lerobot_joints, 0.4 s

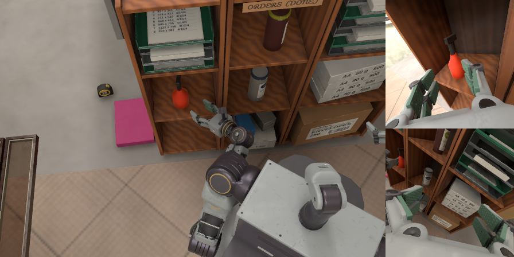R joints 35 46 -17 141 -112 72 2, 472 -75 863, 55 70 -46, 83 -53 18, 112. L joints -32 -3 11 139 -62 -74 -114, 319 530 585, 22 93 -31, 97 -23 -1, 62. Torso joints 13. Camera -321 93 2007, 35 27 -90, 53 -85 -4
{"right_j1.pos": 35.4, "right_j2.pos": 45.5, "right_j3.pos": -17.3, "right_j4.pos": 141.2, "right_j5.pos": -112.2, "right_j6.pos": 72.3, "right_j7.pos": 2.1, "right_grip.pos": 100, "left_j1.pos": -31.9, "left_j2.pos": -2.9, "left_j3.pos": 11.4, "left_j4.pos": 138.6, "left_j5.pos": -61.5, "left_j6.pos": -74.0, "left_j7.pos": -114.3, "left_grip.pos": 55, "t1.pos": 12.9}

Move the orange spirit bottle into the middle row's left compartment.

{"done": true}
